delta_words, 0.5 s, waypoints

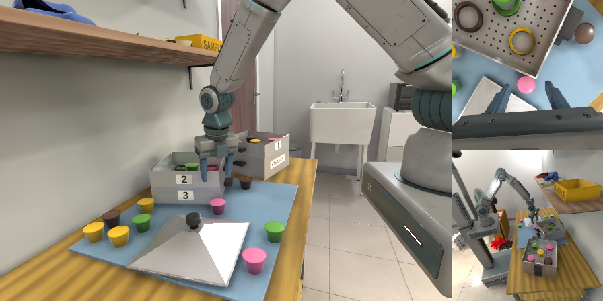R -40 260 678, -7 98 17, 92 -1 39, 63. Camera 382, -1 27 96, 100 4 0

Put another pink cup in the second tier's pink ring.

R down 83 near 14 tipnear 1 cw 3
